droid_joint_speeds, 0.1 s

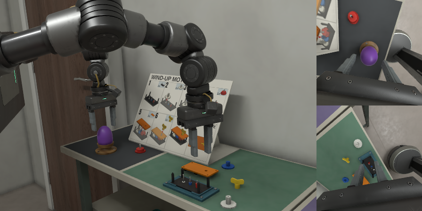R joints 108 21 -128 64 -68 28 28, 652 -300 943, 0 0 -100, -97 -25 0, 30. L joints 107 23 -113 128 -67 2 -47, 409 161 906, 0 -1 -100, -86 -50 0, 75. Torso joints 703. Camera 404 -1105 1271, 17 96 -23, 98 -18 -6

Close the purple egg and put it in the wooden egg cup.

[-0.01, -0.01, -0.01, -0.03, 0.00, 0.01, -0.01, 0.72, 0.39, -0.06, 0.32, 0.28, -0.06, 0.46, 0.41, 0.32, 0.000]
